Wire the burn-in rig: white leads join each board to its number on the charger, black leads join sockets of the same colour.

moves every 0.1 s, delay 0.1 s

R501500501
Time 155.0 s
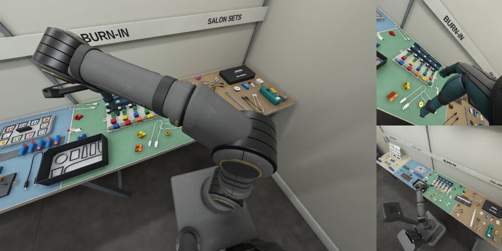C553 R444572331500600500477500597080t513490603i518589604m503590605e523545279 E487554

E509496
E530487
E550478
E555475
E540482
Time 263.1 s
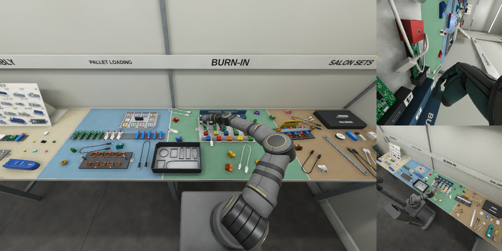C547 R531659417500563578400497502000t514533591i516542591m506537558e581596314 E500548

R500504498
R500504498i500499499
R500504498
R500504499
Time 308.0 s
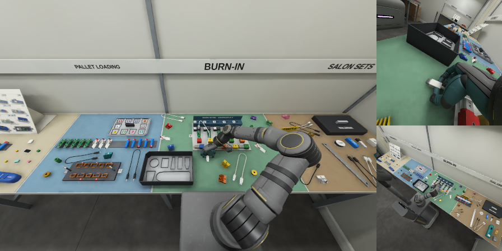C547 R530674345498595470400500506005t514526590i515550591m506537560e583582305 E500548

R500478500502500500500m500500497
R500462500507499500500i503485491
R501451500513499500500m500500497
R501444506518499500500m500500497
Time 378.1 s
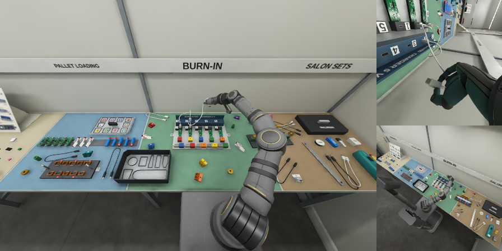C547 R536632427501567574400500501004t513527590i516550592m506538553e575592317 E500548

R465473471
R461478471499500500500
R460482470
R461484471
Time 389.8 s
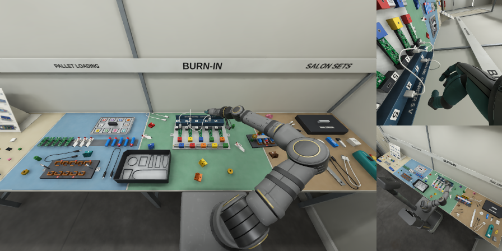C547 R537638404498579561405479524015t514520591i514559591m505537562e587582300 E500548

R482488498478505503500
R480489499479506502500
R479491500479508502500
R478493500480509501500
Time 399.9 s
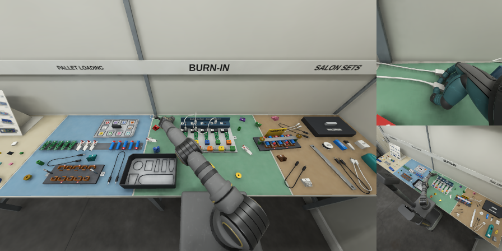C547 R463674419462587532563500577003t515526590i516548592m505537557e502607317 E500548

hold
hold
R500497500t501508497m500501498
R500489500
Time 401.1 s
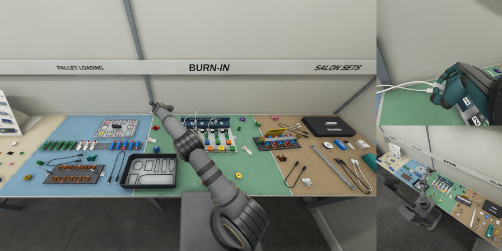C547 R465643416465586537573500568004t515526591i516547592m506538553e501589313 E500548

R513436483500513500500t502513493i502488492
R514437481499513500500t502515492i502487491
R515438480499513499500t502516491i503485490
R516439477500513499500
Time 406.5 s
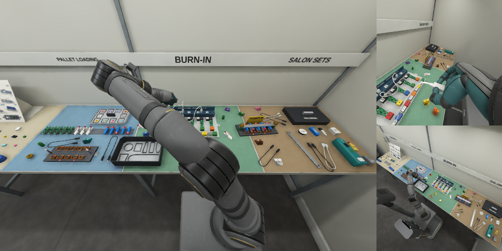C547 R481576353504586550600500491004t515526591i515547592m506538552e510555279 E500548

R502535502
R504544505
R507550514
R512550524t500509495i502491495
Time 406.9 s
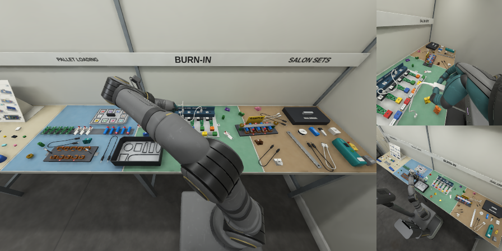C547 R482589354505586550600500491004t515526591i515547592m506538552e511554278 E500548

R517546534t500511494i502490494
R521541541t501513494i502489493
R523537545t501514493i502487492
R523536547t501515492i502486491
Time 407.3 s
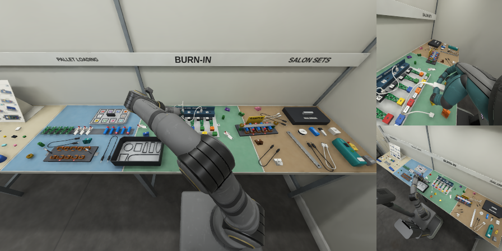C547 R487606366505587550600500491003t514526590i517547592m506538552e509557282 E500548

R523537546500498500500t502516491i502485490
R522540543
R523544536500497501500
R524547526
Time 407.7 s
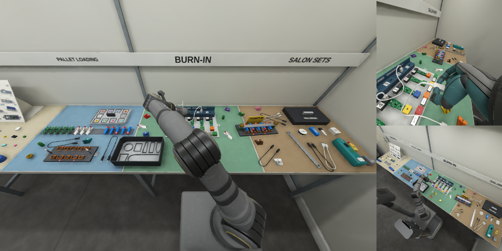C547 R495620382504587550600499493003t514527591i515548592m506538552e506563291 E500548

R529545506501498501500
R533541485501498500500
R536533467500498500500
R535528457500498500500
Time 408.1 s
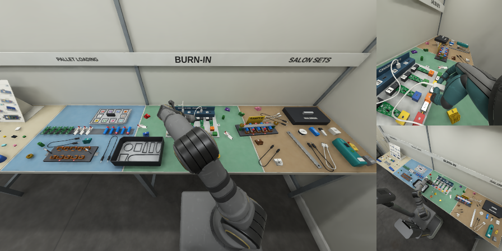C547 R505636383503586550600500495003t514527591i515548593m506538552e506564294 E500548

R535524453500498500500
R534524452500498500500
R533526452499498500500
R530531453e505492482
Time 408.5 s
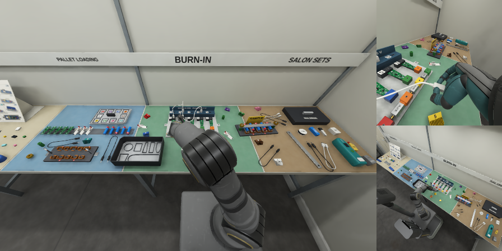C547 R517645366501586551600500498003t514527591i515548593m506538552e511557285 E500548

R526538457498499500500e480505478
R522543461499499500500e458519475
R516544469e447531477
R511542477e451536484
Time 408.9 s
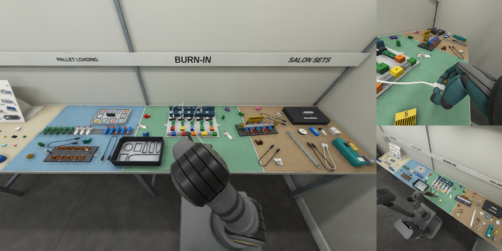C547 R525659351500587550600500500003t514527591i515548593m506538552e506557278 E500548

R507536486e462534493
R505530493e473529499
R503522497e482521502
R501516499t502512494i503488493e488516502
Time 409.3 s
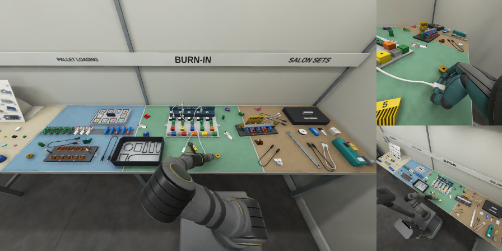C547 R528671346500586550600500500003t514527591i515548593m506538552e491569273 E500548

Rt502507497i502492496
hold
hold
R501500501
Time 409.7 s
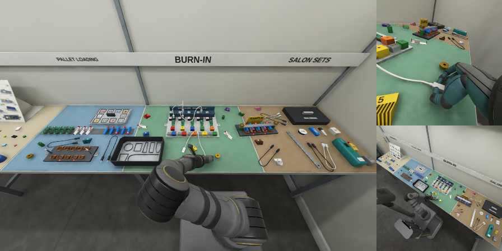C547 R528674346500587550600500500003t515526591i517547593m506538552e488573274 E500548

hold
Rt500506497i500494496
Rt500502499i500498499
Rt500499500i500501500
R501500500t500499500
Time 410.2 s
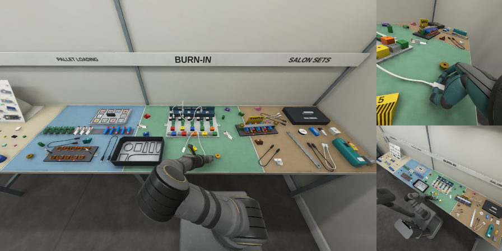C547 R528674346500587550600500500004t515526591i516547593m506538552e488573274 E500548

Rt500498500i500502500
Rt500497500i500502500
Rt500494501i500507500m500500502
Rt499494500i499509499m500499505
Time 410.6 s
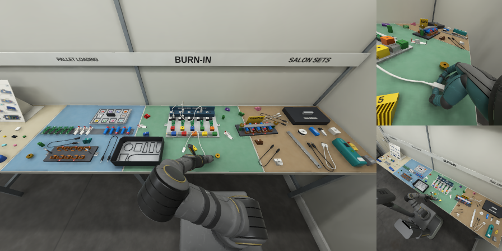C547 R528674346500587550600500500007t515524591i517550593m506538552e488573274 E500548

Rt499497500i498507499
Rt499499499i498503499m500500505
Rm500500505
Rt499501500m500500505
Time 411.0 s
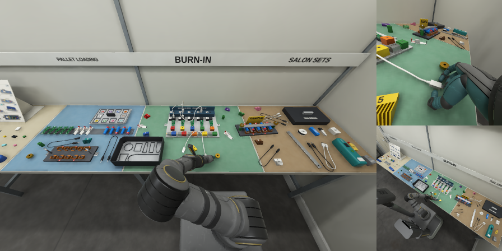C547 R528674346500587550600500500016t514519591i515558592m506537557e488573274 E500548

R501498501t500502500
R501489500
R501480500499500499500e508487489
R500479500494497497500e510485491
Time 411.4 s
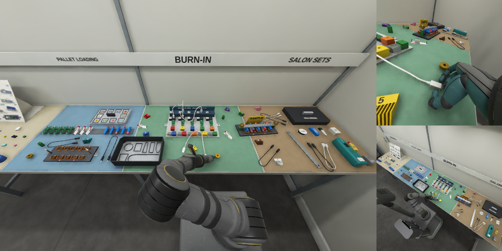C547 R528673346500587550600500500014t514520590i514558592m506537562e489572274 E500548

R500484501489494494500e511487499
R500490503484492492500e513487509
R501492503482492492500
R500493504481491493500
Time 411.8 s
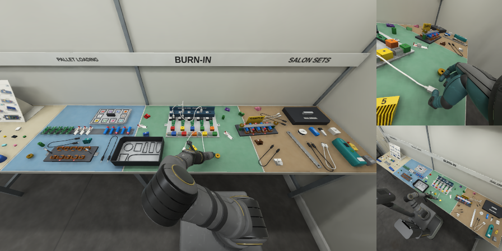C547 R528667346503592540600495506014t514521590i514558592m506537562e493567273 E500548

R500493504481491493500
R500494504481491494500
R500494504480491495500
R500494504480491496500
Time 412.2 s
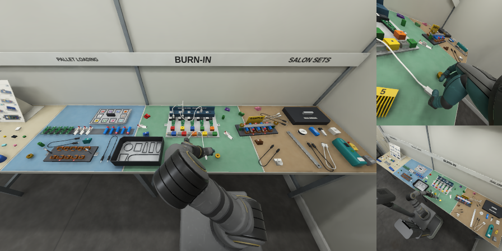C547 R528665346508598518598488519014t514521590i514558592m506537562e498563279 E500548

R500494504480491496500
R500495504480491497500
R500495504480490498500
R500495504480490500500
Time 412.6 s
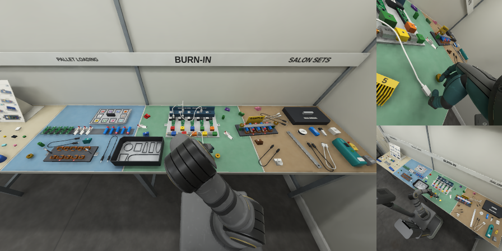C547 R527663346512599495594490532014t514521590i514558592m506537562e503562284 E500548

R500495504480490500500
R500496505480491501500
R500496505479491502500
R500496505479491503500
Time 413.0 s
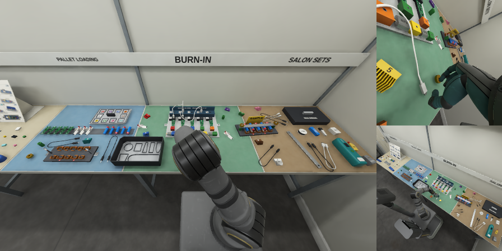C547 R527661347515595472589499545014t514521590i514558592m506537562e506562290 E500548

R501496504480490503500
R500496504481490504500
R500496504481490505500
R500496504481490506500
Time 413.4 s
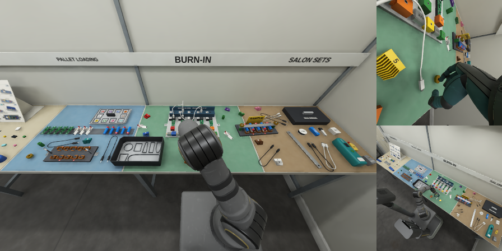C547 R527660348517586451583514553014t514521590i514558592m506537562e508564296 E500548

R501496504481490507500
R500496504481490508500
R500496504482490509500
R500496504482490509500
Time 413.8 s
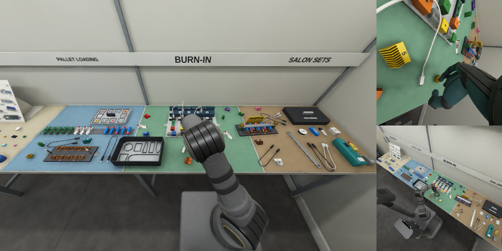C547 R527658349517573434574534558014t514521590i514558592m506537562e511566301 E500548

R500496503483489510500
R500496503483489511500
R500497503484490512500
R500497504484490512500
